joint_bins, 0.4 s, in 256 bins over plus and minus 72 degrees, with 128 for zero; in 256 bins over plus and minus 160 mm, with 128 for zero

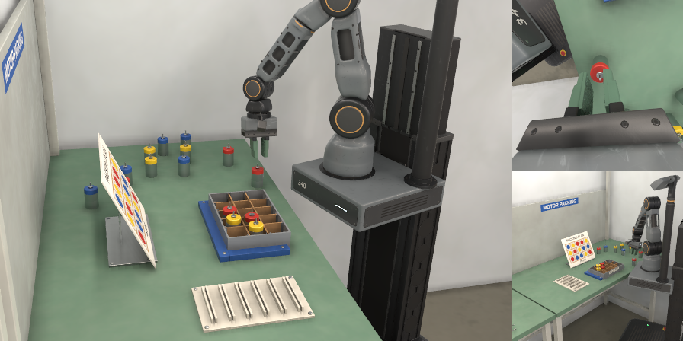R joints 50 4 143 14 39 -133, 245 -175 111, 6 16 -98, 95 -32 0, 18. Torso joints 487. Base. Camera 1177 1202 770, -51 -76 -40, -84 54 3

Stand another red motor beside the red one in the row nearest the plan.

128 139 129 132 117 123 49 128 128 128 128
